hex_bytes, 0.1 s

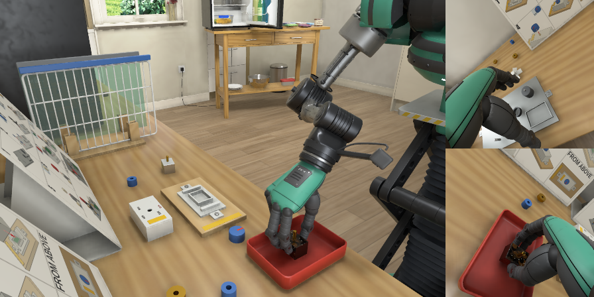R 120 390 468, 2 100 -1, -84 1 -54, 29, tips 15 23 124, 24 67 126, 6 67 126, -10 43 56, -22 41 51. L 318 211 231, 0 100 0, 83 0 56, 96, tips 15 12 123, 21 -106 124, 4 -106 125, -13 -107 122, -28 -104 102. Base. Camera 420, -1 41 91, 100 2 0

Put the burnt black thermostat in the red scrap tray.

8018017CF800800800A708007E0801800827801800827801800800800800800800800800800800800800000800800800800800800800800800800800800800800800800800800
